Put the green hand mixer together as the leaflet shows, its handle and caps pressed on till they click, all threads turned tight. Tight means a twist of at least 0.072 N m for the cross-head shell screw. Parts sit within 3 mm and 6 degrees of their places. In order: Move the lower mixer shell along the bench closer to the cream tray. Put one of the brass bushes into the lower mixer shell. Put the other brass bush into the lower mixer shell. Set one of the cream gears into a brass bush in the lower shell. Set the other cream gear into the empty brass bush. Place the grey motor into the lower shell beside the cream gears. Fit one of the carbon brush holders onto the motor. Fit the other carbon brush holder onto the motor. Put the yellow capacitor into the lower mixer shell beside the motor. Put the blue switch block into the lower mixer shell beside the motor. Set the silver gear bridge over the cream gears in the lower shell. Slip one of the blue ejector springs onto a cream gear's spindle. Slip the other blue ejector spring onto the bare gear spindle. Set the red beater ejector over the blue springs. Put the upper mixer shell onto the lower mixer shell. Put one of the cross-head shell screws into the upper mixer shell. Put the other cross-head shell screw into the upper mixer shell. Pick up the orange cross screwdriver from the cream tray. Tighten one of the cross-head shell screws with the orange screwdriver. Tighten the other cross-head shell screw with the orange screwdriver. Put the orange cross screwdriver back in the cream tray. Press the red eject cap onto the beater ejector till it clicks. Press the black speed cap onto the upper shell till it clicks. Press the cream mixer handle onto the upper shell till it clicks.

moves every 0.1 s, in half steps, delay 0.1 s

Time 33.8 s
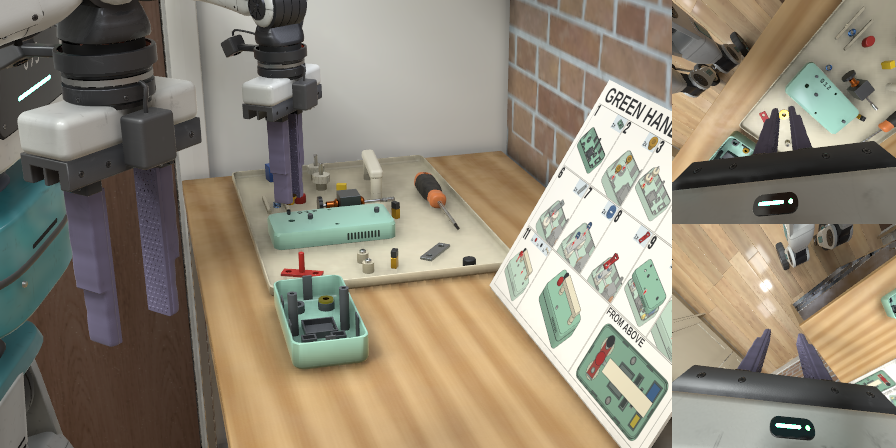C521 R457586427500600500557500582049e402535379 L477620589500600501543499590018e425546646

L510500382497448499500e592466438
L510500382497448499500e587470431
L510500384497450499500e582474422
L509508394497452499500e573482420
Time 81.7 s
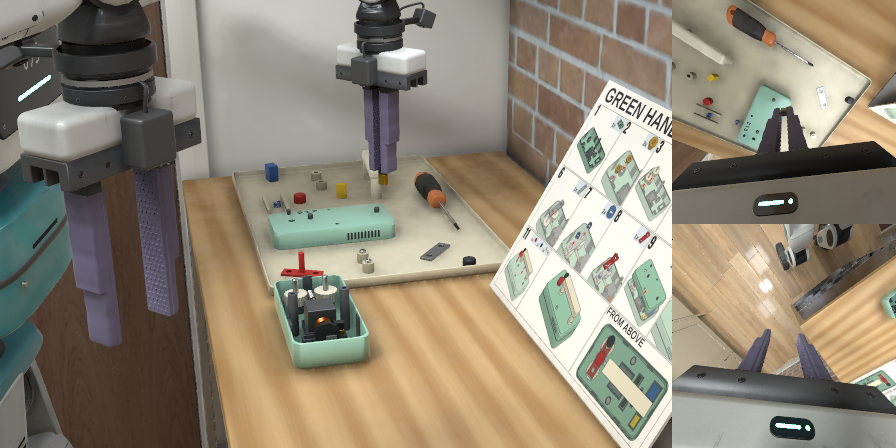C521 R457586427500600500557500582049e402535379 L509616605500600501576500435011e440545637

L466500383498462501500e527488478
L465500381498462501500e534486470
L465500381498462501500e540486463
L466500383498462501500e544482454
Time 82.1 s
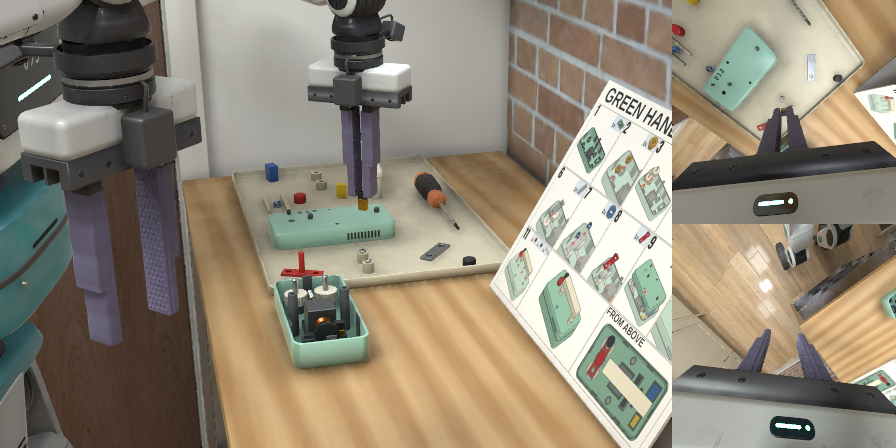C521 R457586427500600500557500582049e402535379 L501616580501600501591500459011e446542633

L466500383498462501500
L466500383498462501500
L465500381498462501500
L466500383498464501500e547482424
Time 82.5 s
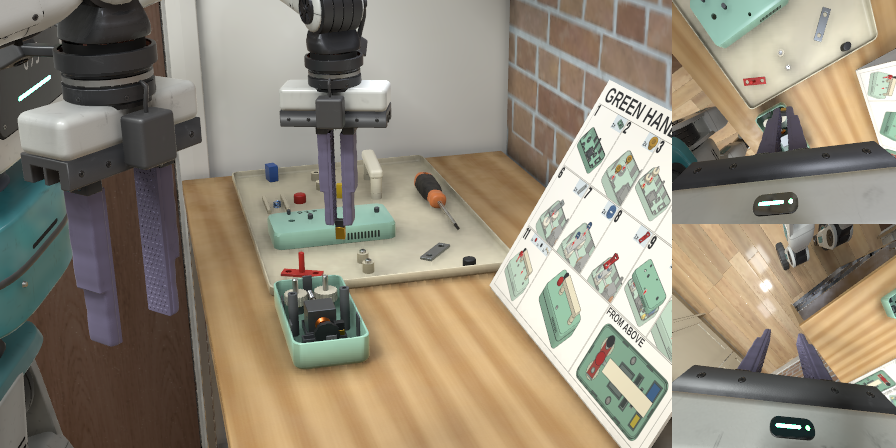C521 R457586427500600500557500582049e402535379 L493616554500600501599500486011e456538621

L467502385498464501500e544482416
L468508393498464501500e538490417
L473518407498466501500e530498425
L483540442499480498500
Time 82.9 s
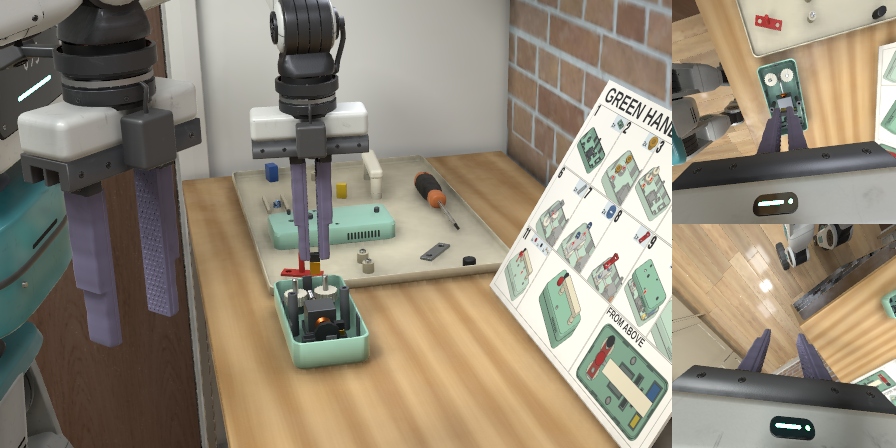C521 R457586427500600500557500582049e402535379 L486617530500600501599500513011e466535603

L491558473499492498500
L497562493498498501500
L502552499
L502530499
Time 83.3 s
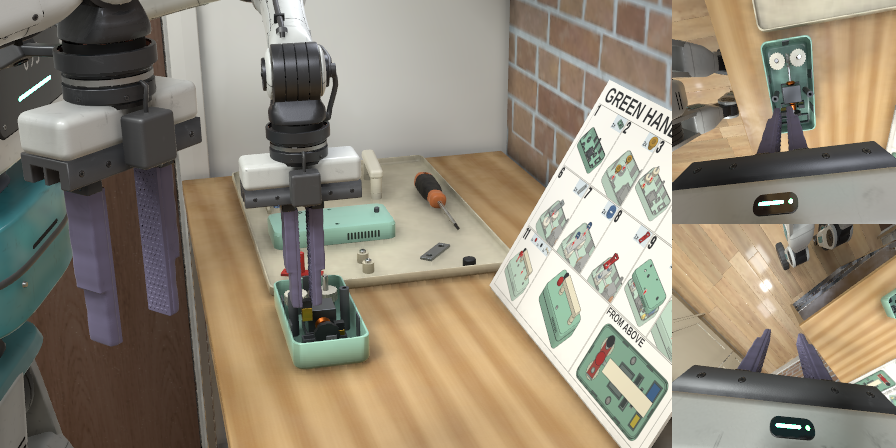C521 R457586427500600500557500582049e402535379 L484629524500600500598500520011e470540595

L500510500
hold
hold
hold
L500500500
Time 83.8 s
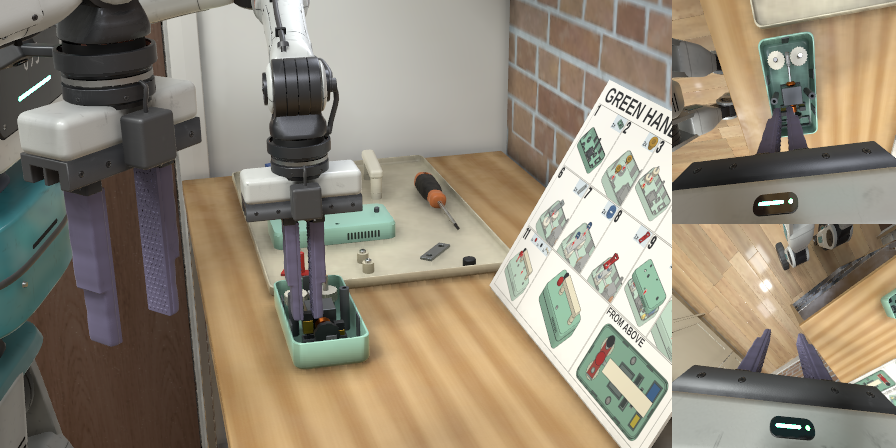C521 R457586427500600500557500582049e402535379 L484631524500600500598500519011e471542594

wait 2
L500502500
L502504499
L503506501
L502508499
L500508500
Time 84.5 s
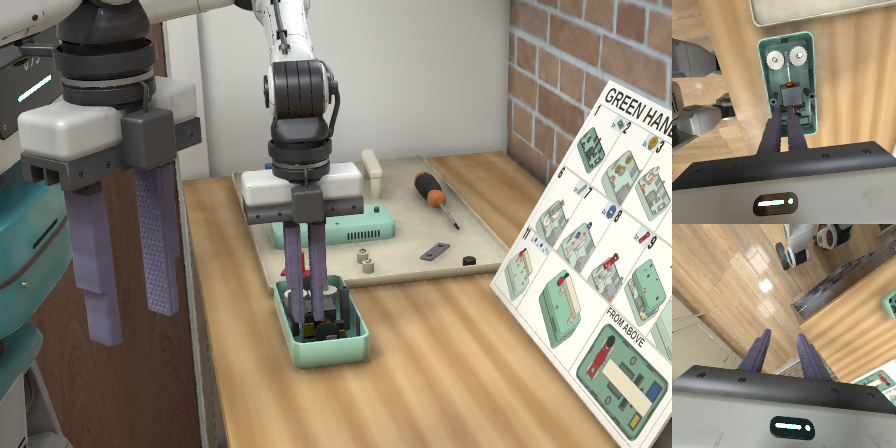C521 R457586427500600500557500582049e402535379 L485632524500600500598500519011e471542594

L500508500
L500508500
hold
hold
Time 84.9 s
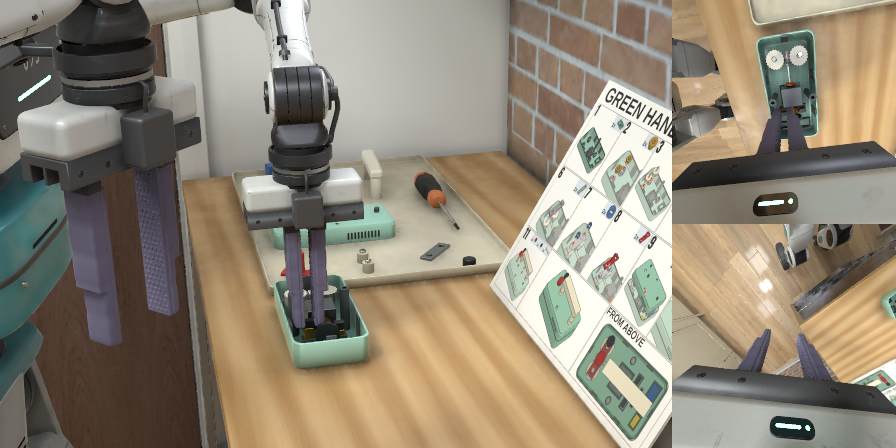C521 R457585427500600500557500582049e402535379 L485634524500600500598500520011e471543594

L500500500
hold
hold
hold
L500500500500500500510
L500500500500500500505
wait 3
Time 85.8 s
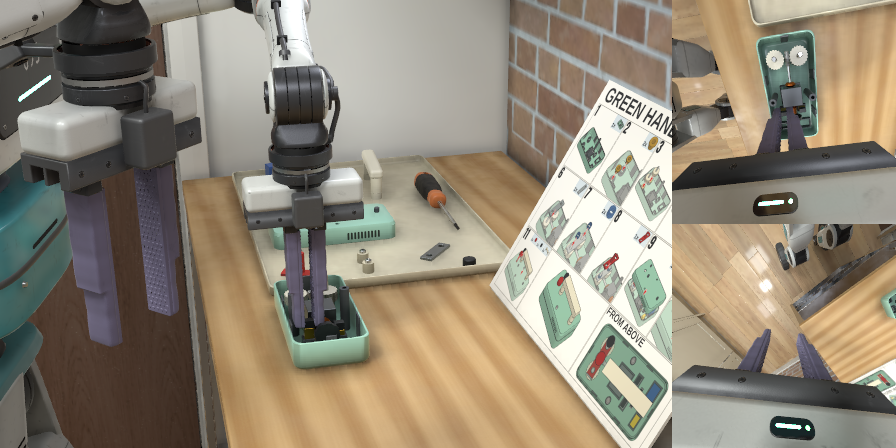C521 R457586427500600500557500582049e402535379 L484633524500600500598500519016e471543594

hold
hold
hold
hold
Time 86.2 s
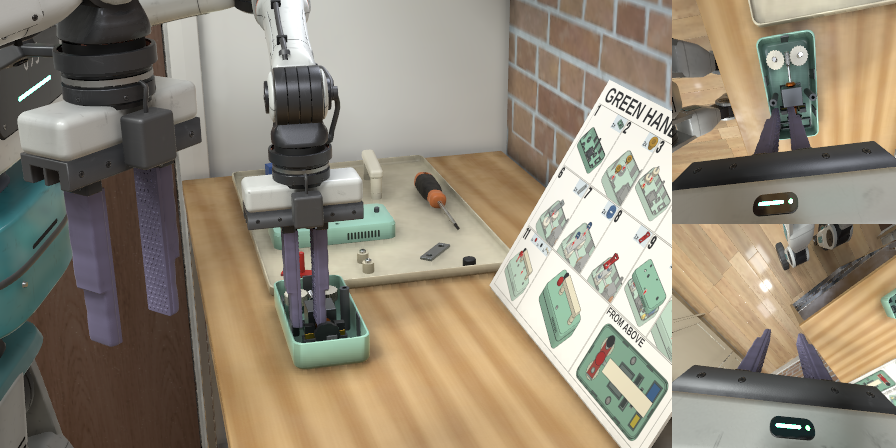C521 R457586427500600500557500582049e402535379 L485633524500600500598500519016e471543594

hold
L500474500
L503448505
L504442531500492500500
L506452564500482500500
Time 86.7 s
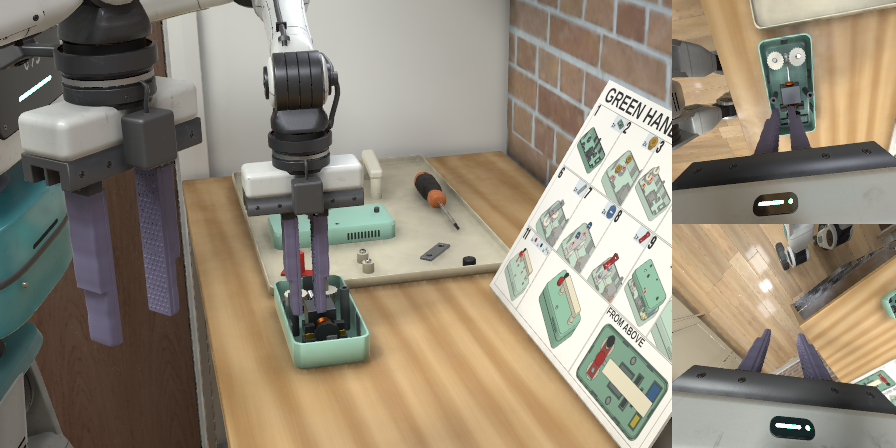C521 R457586427500600500557500582049e402535379 L485628524500600500598500519016e470541595

L510472593500474500500e462486583
L513492609500470500500e453496592
L512500616501468502500e446502591
L512500616501468502500e443508583
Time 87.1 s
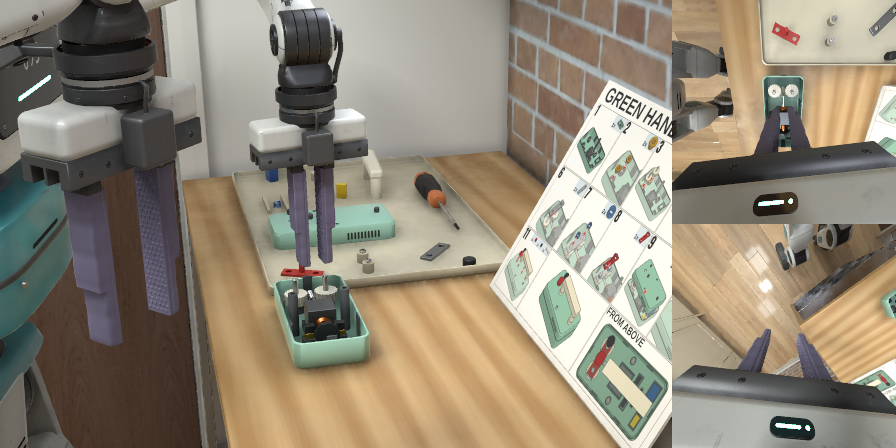C521 R457586427500600500557500582049e402535379 L487621543501600500593500537016e462538612

L513500618500468500500e436512580
L513502618502468499500e435512572
L513502618503468501500e435514563
L515500617503468501503e439516552
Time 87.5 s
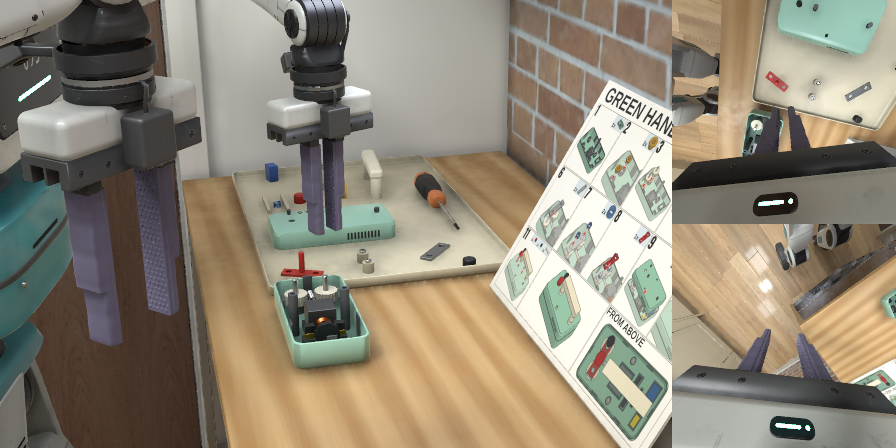C521 R457585427500600500557500582049e402535379 L490621569500600499581500558016e448540630

L515500617503466501500e441514544
L515500617502466499500
L512500616500468500500
L512500616500468500500
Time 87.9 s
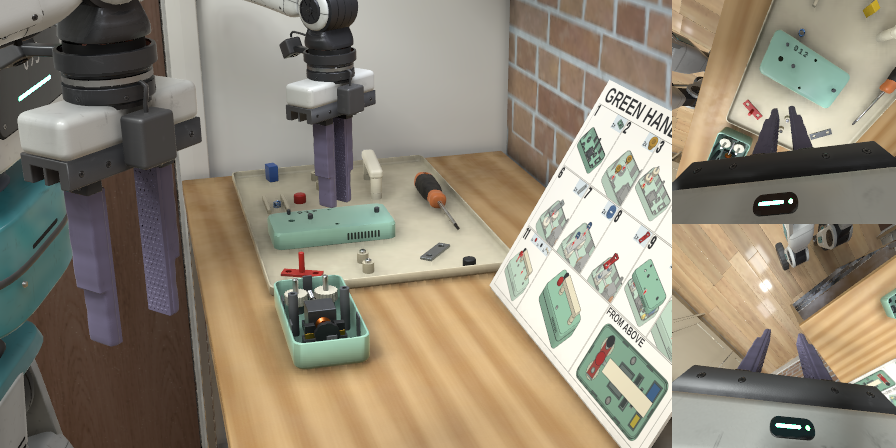C521 R457586427500600500557500582049e402535379 L493621594500600500564500577019e434544641

L515500617503468501500
L515500617503468501500
L512500616502468499500
L512500616502468499500e483502506
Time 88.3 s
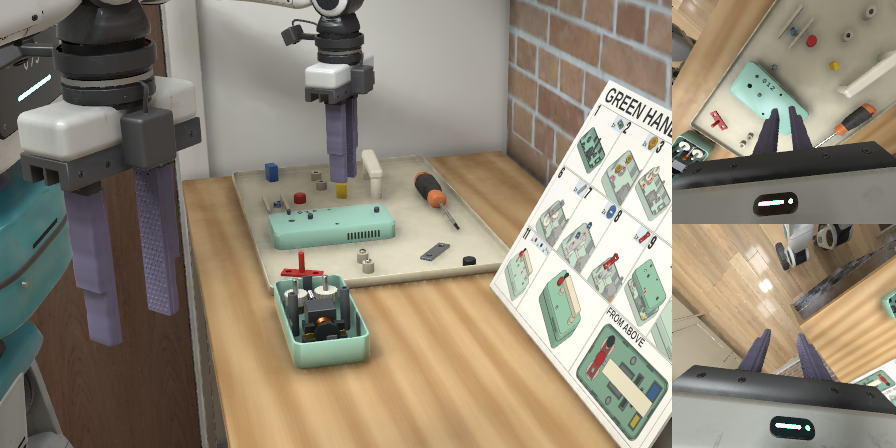C521 R457586427500600500557500582049e402535379 L496621620499600499543501590019e425548646

L513500614502468499500e496498502
L514502602502472499500e502500499
L508514572503480501500e505502497
L506524539503490501500e507502497
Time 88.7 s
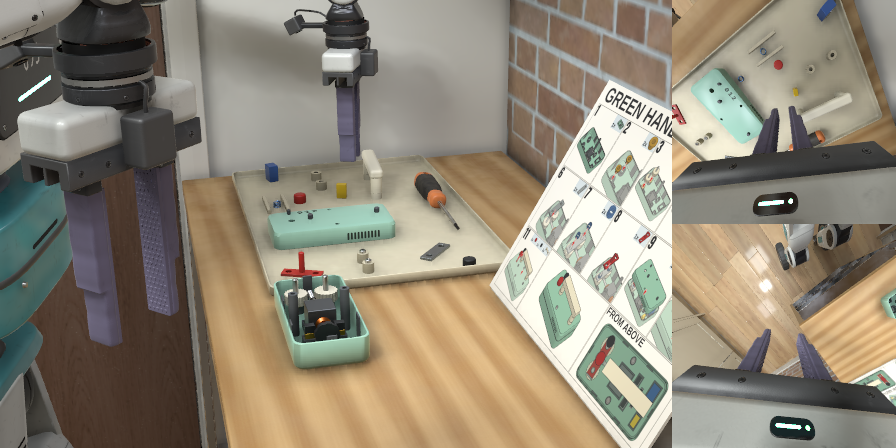C521 R457586427500600500557500582049e402535379 L498621645500600499521501598019e423548646

L505518515502496499500
hold
L500502500
hold
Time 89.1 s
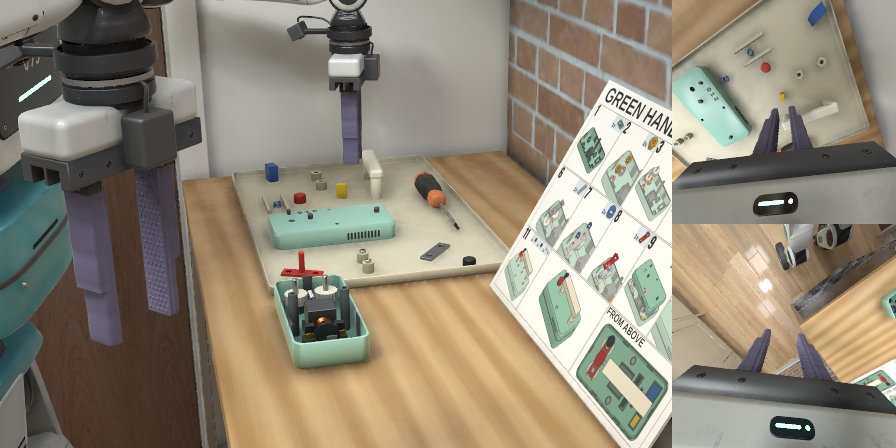C521 R457586427500600500557500582049e402535379 L499625650500600500516500599019e424549646

hold
hold
hold
L485522501
L472546502
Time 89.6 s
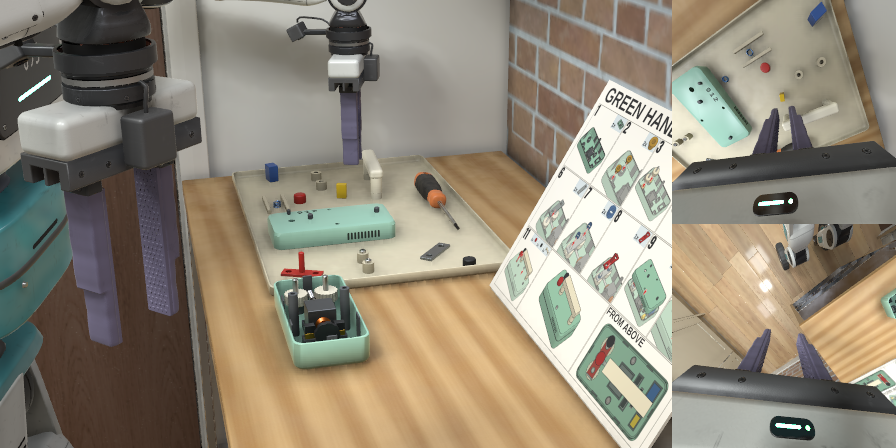C521 R457586427500600500557500582049e402535379 L499625650500600500516500599019e424549646

L476552505
L487544504
L494526501
hold
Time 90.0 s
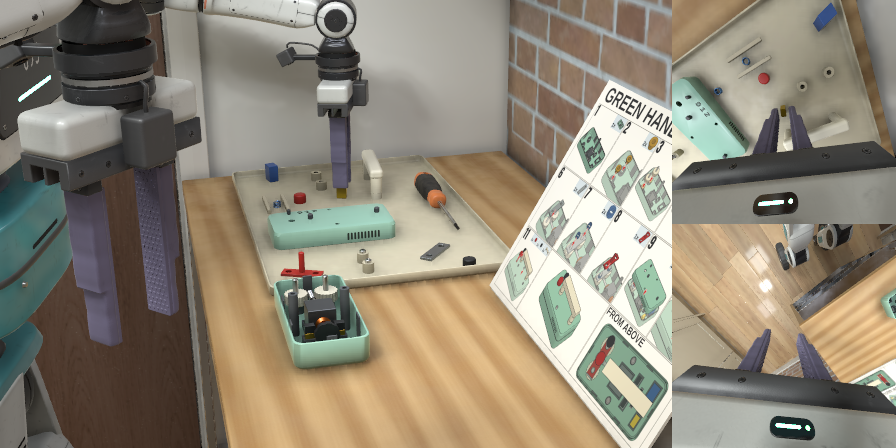C521 R457586427500600500557500582049e402535379 L494636651500600500516500599019e421552647

hold
L500498500500498500481
hold
hold
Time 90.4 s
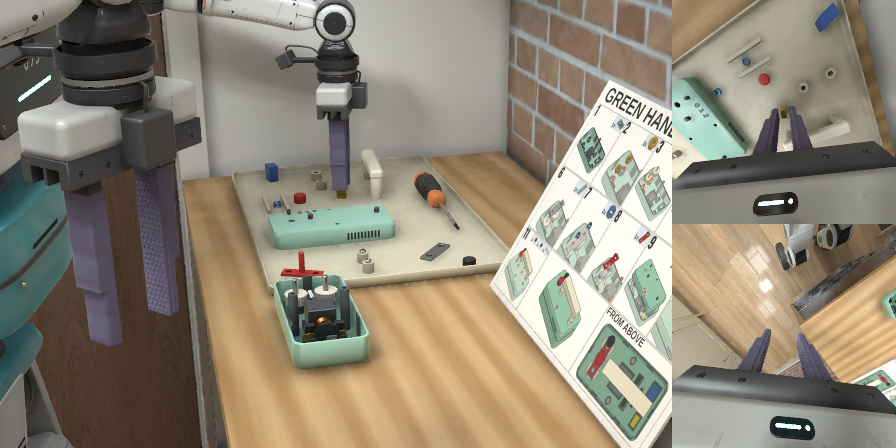C521 R457586427500600500557500582049e402535379 L494636651500600500515500599019e421552648

L500500500
hold
hold
L500474500
L500444500
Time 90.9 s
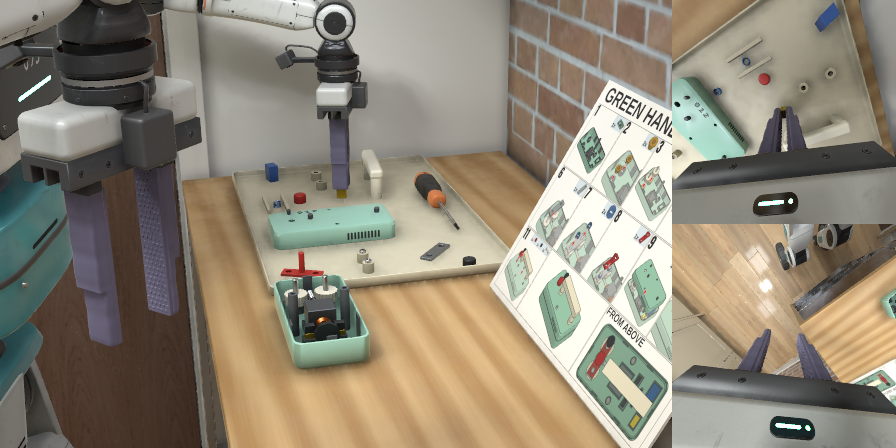C521 R457586427500600500557500582049e402535379 L494635651500600500515500599009e421552648

L500424496
L500422487
L498440454501498502500
L495464420501494502500
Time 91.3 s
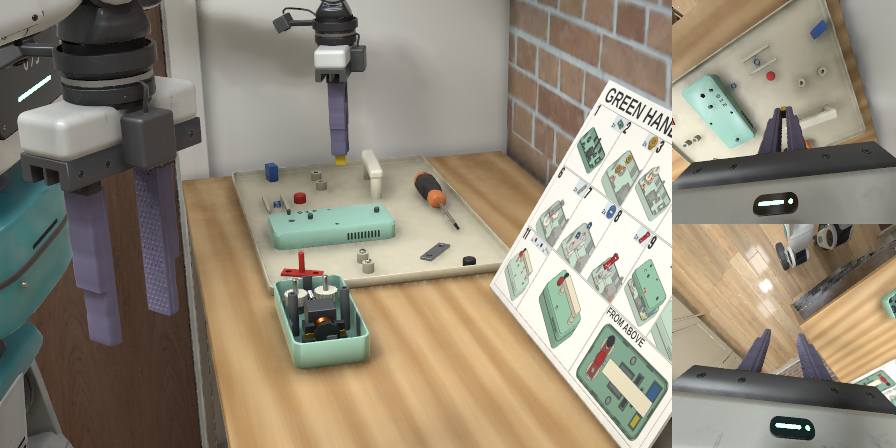C521 R457586427500600500557500582049e402535379 L494620648500600500515500599009e419550648

L493484399500492500500e507488497
L492496388498492501500
L494500383497492499500
L493502384498492501500
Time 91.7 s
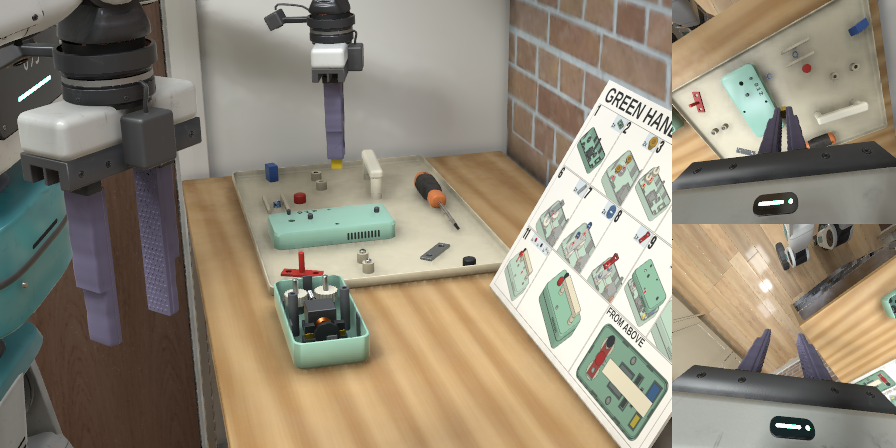C521 R457586427500600500557500582049e402535379 L492616626500600501509499600009e420548648

L493502384498492501500
L493500384497492499500e545478478
L493500384498492501500e551472473
L493500384498490501500e558478468
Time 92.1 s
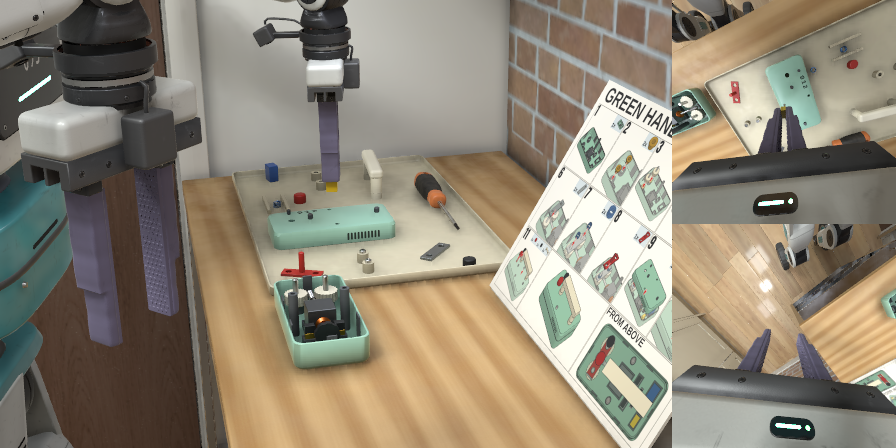C521 R457586427500600500557500582049e402535379 L491616600500600501503499600009e428545644

L493500384498490501500e561480461
L493500384497492499500e562476454
L493500385497492499500e566476444
L493500385498492501500e565476437
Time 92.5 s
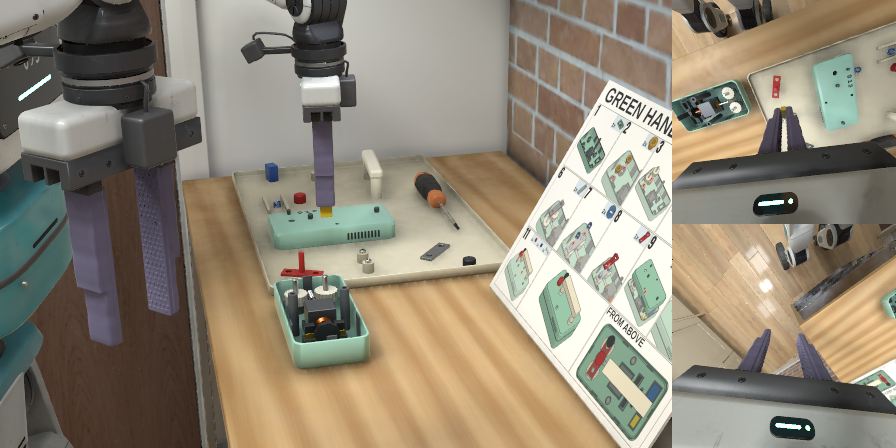C521 R457585427500600500557500582049e402535379 L489616575500600501496499600009e442539635

L493500384498492501500
L493500384497492499500
L493500385497492499500
L493500385498492501500e552486410
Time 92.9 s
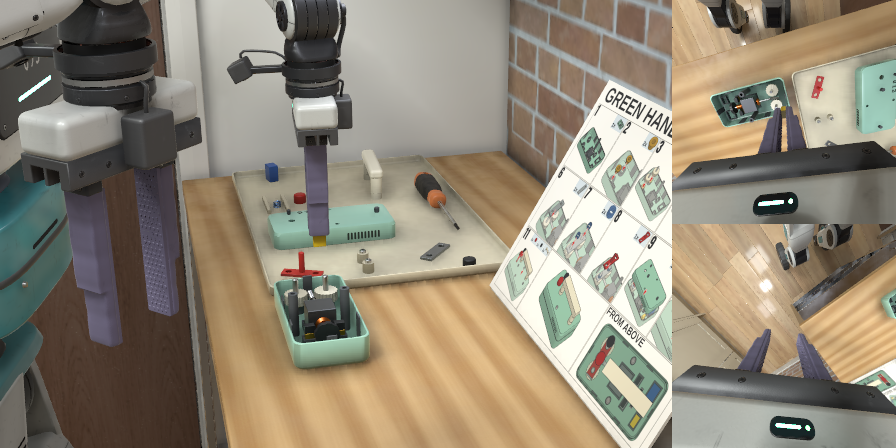C521 R457586427500600500557500582049e402535379 L487617549500600501490499599009e457535619

L493500385498490501500e547488404
L494500387499490498500e540492403
L493510399499492498500e531502412
L495522416497494499500e523510424
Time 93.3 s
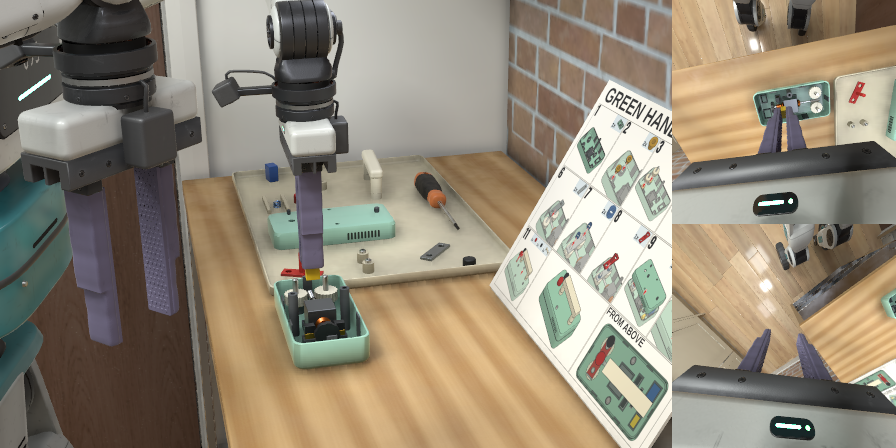C521 R457585427500600500557500582049e402535379 L486617524500600501483499599009e467533598

L496542446
L499556476
L500560496
L500548500
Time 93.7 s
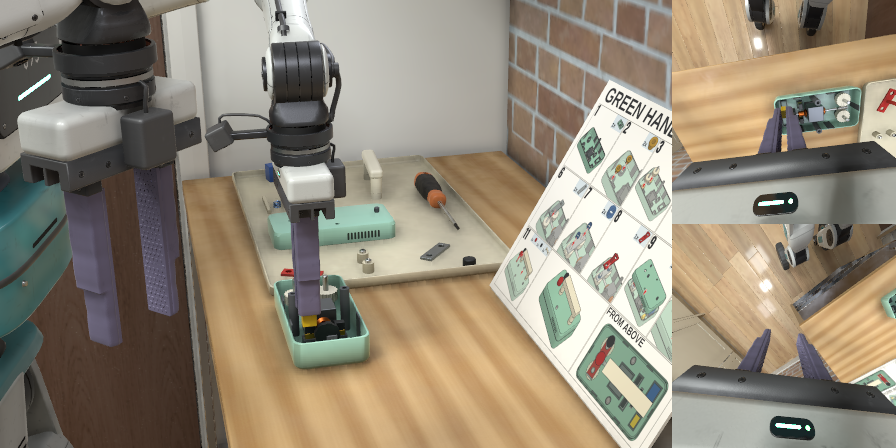C521 R457586427500600500557500582049e402535379 L485627514500600500481500598009e472537585

L500528500500500500500
hold
L500502500
hold
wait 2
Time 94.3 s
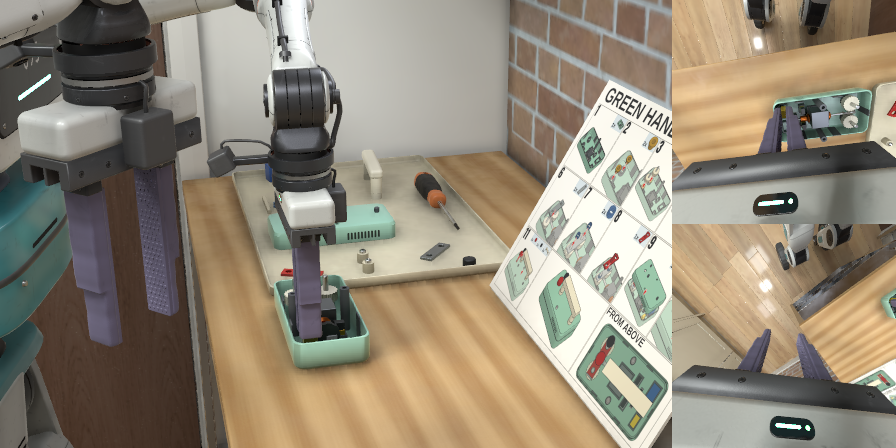C521 R457586427500600500557500582049e402535379 L485632514500600500481500598009e473541585

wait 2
L501502502
L501506502
L500510500
L502510499
L502510499
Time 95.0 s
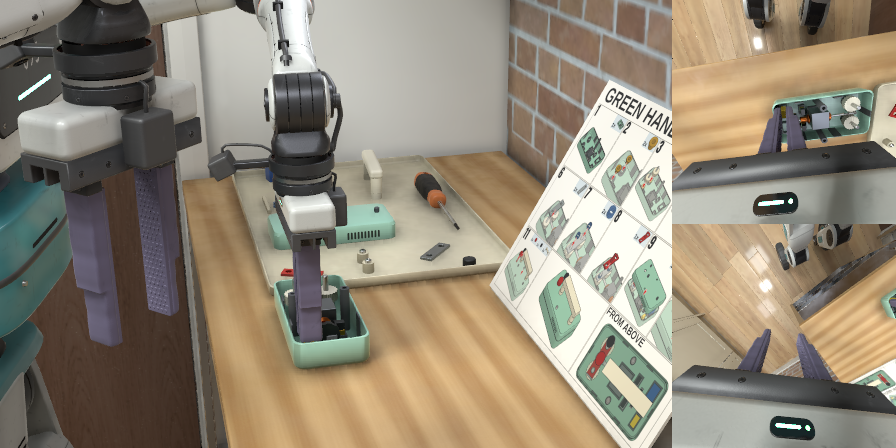C521 R457586427500600500557500582049e402535379 L485634515500600500481500598009e473542585

L500510500
L500510500
L500508500
hold
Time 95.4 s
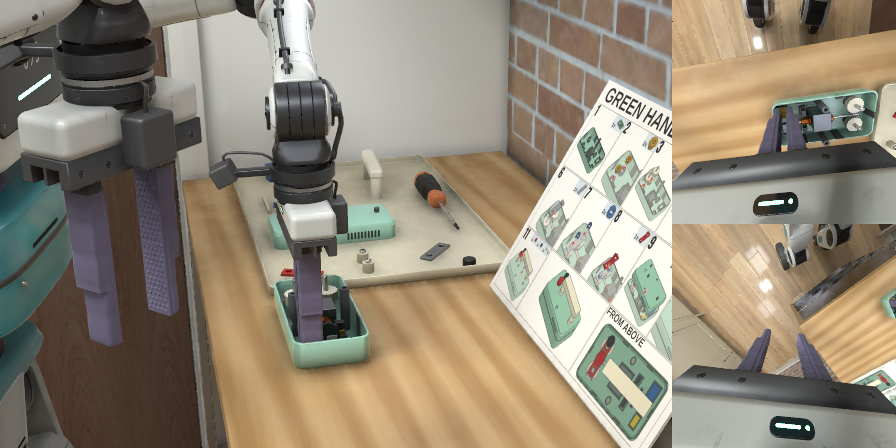C521 R457586427500600500557500582049e402535379 L485636515500600500481500598009e473543584

hold
hold
L498500501500500500510
L500500500500500500503
L500500500
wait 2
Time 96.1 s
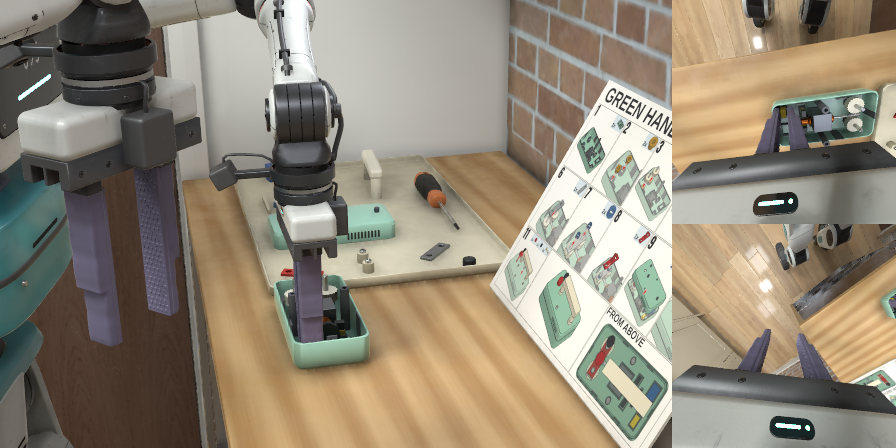C521 R457586427500600500557500582049e402535379 L485636515500600500481500598014e473543584

hold
hold
hold
L500472500e496476500
L499444503500498500500
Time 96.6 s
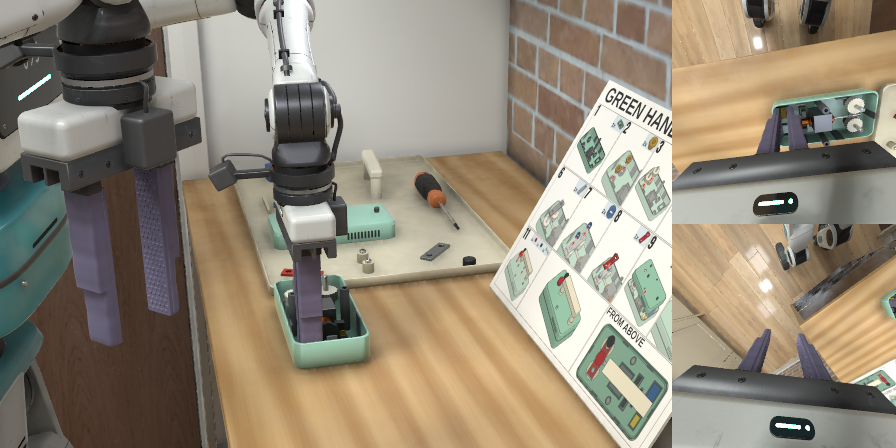C521 R457586427500600500557500582049e402535379 L485636515500600500481500598012e473543584

L499432521500494500500
L495438545500486500503
L491462578500476500503
L486486604501466502500
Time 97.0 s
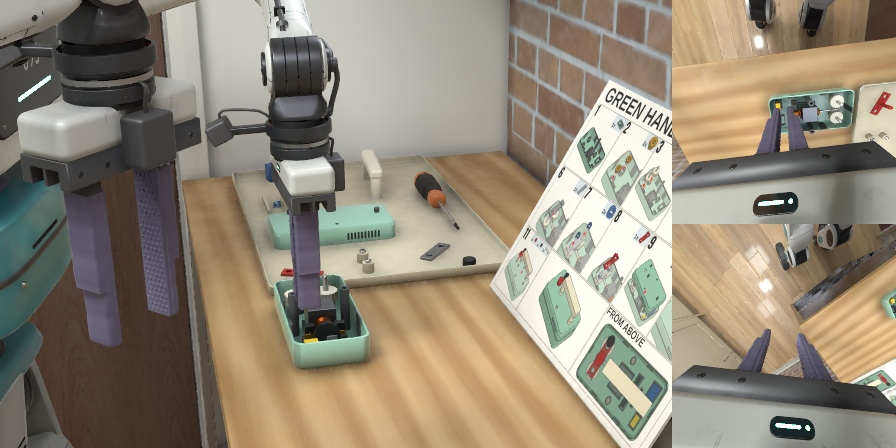C521 R457586427500600500557500582049e402535379 L485623519500600500475500597012e470535590

L485498616501462502500e455492604
L485500616500464500504e445494602
L485500616500464500500e437502599
L483500617503462501500e431510596
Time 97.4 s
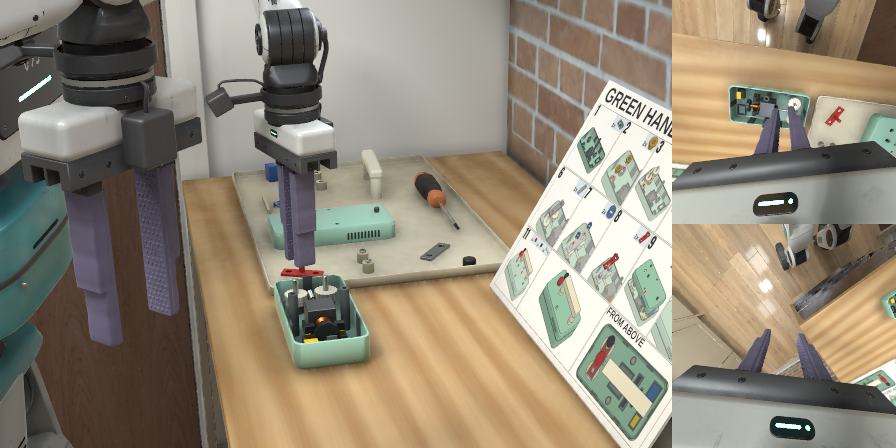C521 R457586427500600500557500582049e402535379 L482621543501600499451501587016e460533613

L483502617503462501500e425516588
L486502618501462502500e416522583
L486500618501464502500
L485500616503464501503
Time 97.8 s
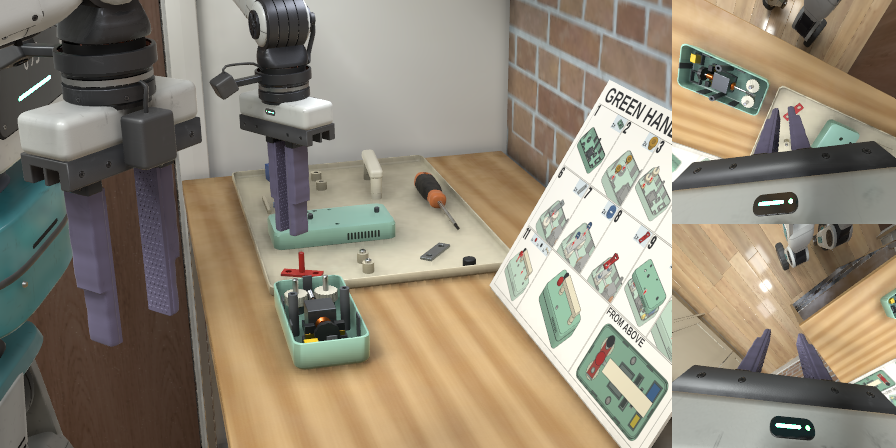C521 R457586427500600500557500582049e402535379 L478621569500600499428501569016e443537634

L485500616503462501500
L486500618503462501505
L487500620503464501500
L487500620503464501500
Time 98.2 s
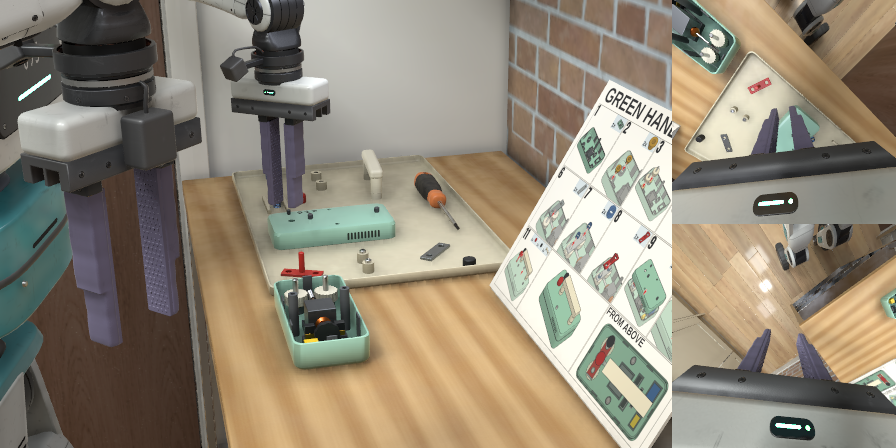C521 R457586427500600500557500582049e402535379 L475621594500600499411500546021e421547647

L486500618503462501500
L486500618503462501500
L487500620503462501500e439538503
L485500621503464501503e451538499
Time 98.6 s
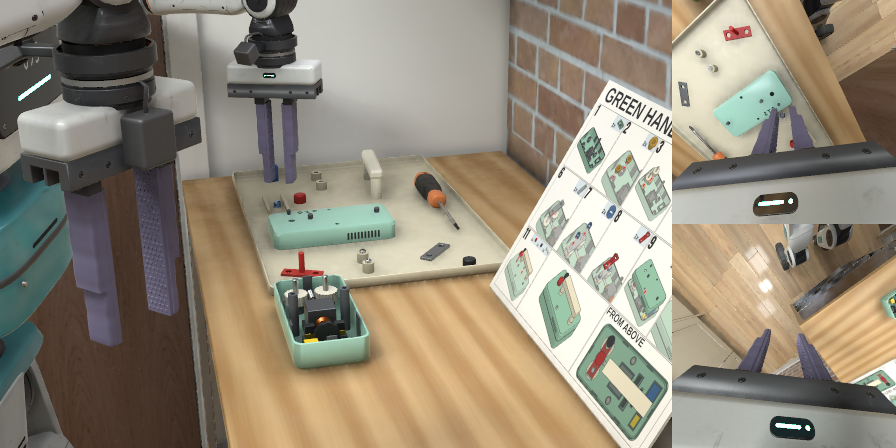C521 R457586427500600500557500582049e402535379 L471621620500600499402500520021e403556651

L487498620503464501500
L487498620502462499504
L485500621503462501500
L487500620503464501504
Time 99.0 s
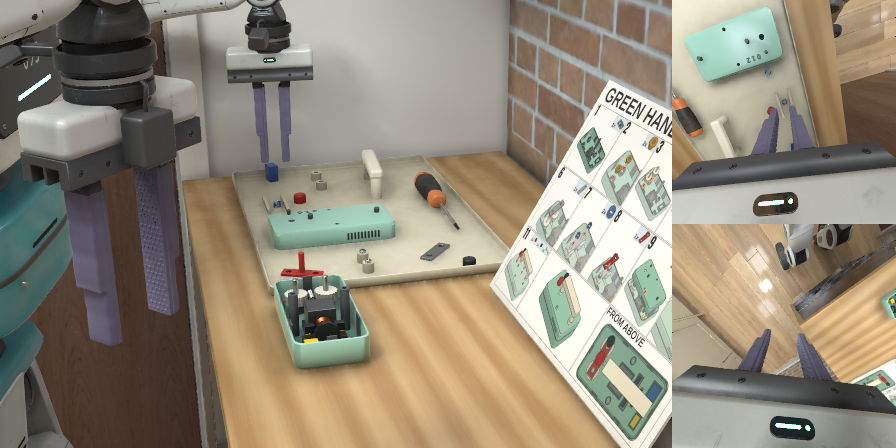C521 R457586427500600500557500582049e402535379 L468621646500600499400500491022e393563651

L487498615503464501500
L489500605504466500500e509502500
L495510576504476500500e509502500
L497520544502488499500
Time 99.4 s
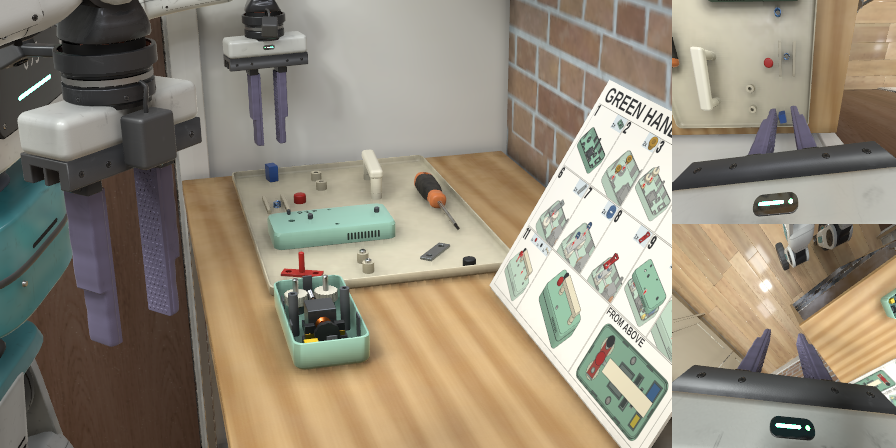C521 R457586427500600500557500582049e402535379 L465622670500600499406499465026e393563651

L501516520502496499500
L503506505
hold
hold
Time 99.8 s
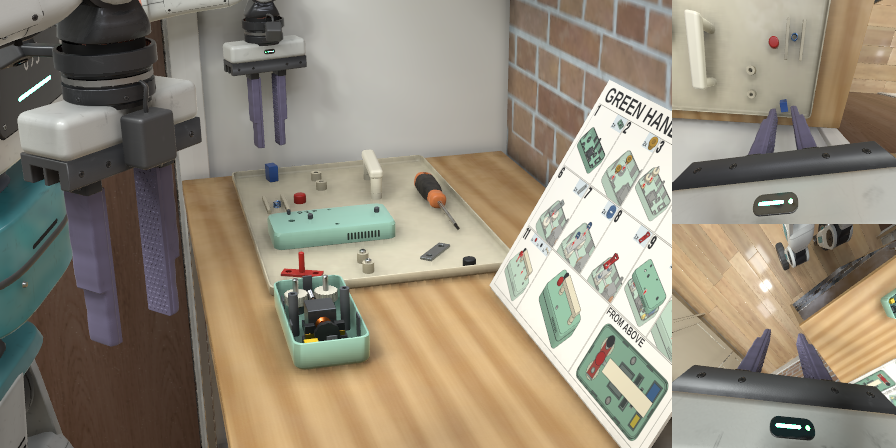C521 R457586427500600500557500582049e402535379 L464625676500600499409500459026e394563651

L501500502
hold
L500500500
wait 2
L500522500
